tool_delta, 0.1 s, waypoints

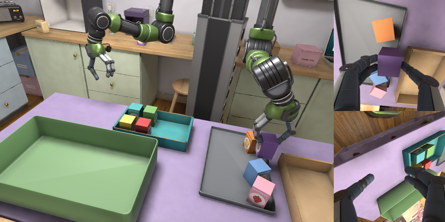R -258 429 875, 28 89 -37, 82 -42 -40, 65, tips 0 -42 141, 12 40 142, -12 40 142. L 364 455 533, 0 100 0, 98 0 -19, 45, tips 0 31 146, 12 -31 147, -12 -31 147. Base. Camera 577, 3 57 82, 100 -6 0

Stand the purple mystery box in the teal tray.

R500499500500500501499t500500501i500500500m500500500 L504458455500500521483t500490497i500506498m500506498 B500500500
